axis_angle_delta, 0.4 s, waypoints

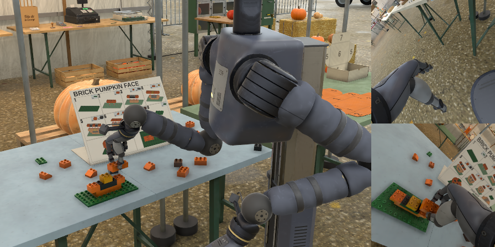R 399 -271 894, 0 0 -100, 49 -87 0, 14, tips 15 26 124, 16 66 125, 6 45 63, -10 42 56, -22 42 51. L 186 249 795, -6 -2 -100, -100 -6 6, 96, tips 15 12 123, 21 -106 124, 4 -106 125, -13 -107 122, -28 -104 102. Base. Camera 416 1112 1523, -17 -93 -34, -98 18 0

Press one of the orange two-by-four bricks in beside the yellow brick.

right position: -0.1 0.1 -2.2; rotation: -0.12 0.30 -0.95 2.9; gripper: 0.0; thumb: 0.5 3.4 -1.4; index: 0.5 -3.4 -1.5; middle: 0.0 0.0 0.0; ring: 0.0 0.0 0.0; little: 0.0 0.0 0.0
left position: 0.0 0.0 0.0; rotation: 0.90 -0.43 -0.02 0.1
base: 0.0 0.0 0.0
